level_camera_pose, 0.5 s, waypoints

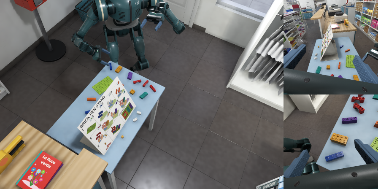R -191 1337 1180, 79 61 4, 5 1 -100, 106. L 104 1045 1212, -50 20 -84, -79 31 54, 110. Base. Camera 1447, 4 84 54, 100 -5 0
R452834545579561504505501400106 L526761553450520416421531554110 B500500500

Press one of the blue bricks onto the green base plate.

R453846546571569514519500402103
